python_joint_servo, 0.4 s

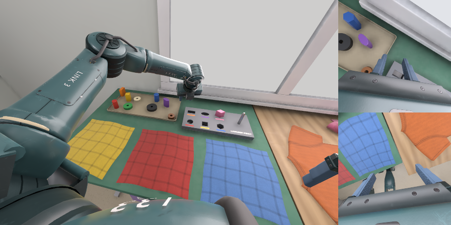R joints 106 69 -89 131 -76 98 -117, 328 -257 965, 0 0 -100, 0 -100 0, 110. L joints 103 19 -124 70 -99 62 87, 651 183 865, 44 24 -87, 49 -87 0, 43. Torso joints 317. Base. Head 24 41. Camera 106 35 1253, 69 31 -66, 41 -91 0
right.servo_j([1.844, 1.205, -1.561, 2.281, -1.322, 1.707, -2.048])
right.gripper.move(0.110)
left.servo_j([1.804, 0.325, -2.157, 1.229, -1.731, 1.088, 1.512])
left.gripper.move(0.043)
torso.move(0.317)
base.move(0.000, 0.000, 0.000)
head.move(0.421, 0.720)

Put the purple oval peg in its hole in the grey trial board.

left.servo_j([1.786, 0.323, -2.170, 1.140, -1.692, 1.207, 1.686])
